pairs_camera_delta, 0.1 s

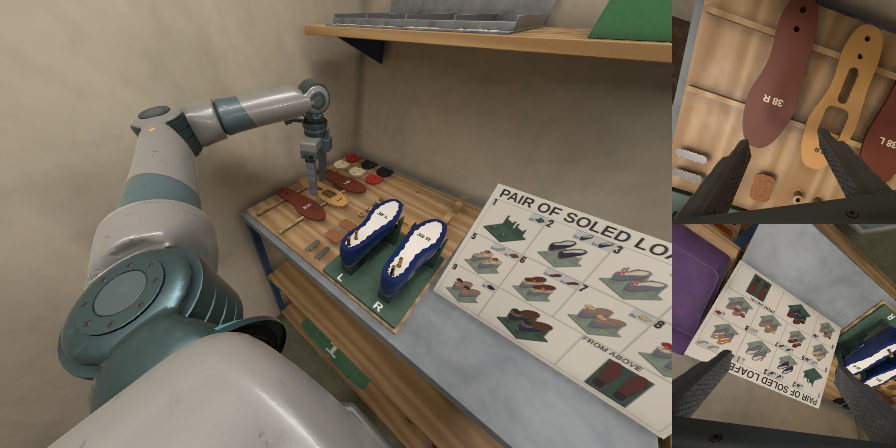R 406 89 129, 14 24 96, -97 -18 19, 128. L -58 -134 745, 0 73 68, 27 -66 70, 84. Base. Camera 542, 0 -72 -69

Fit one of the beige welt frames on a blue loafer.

R: position x=+0 y=+0 z=+0 | L: position x=-8 y=-22 z=+46 rotation rx=+0.4 ry=+7.2 rz=+6.9 | base forward=+0 left=+0 turn_left=+0.0
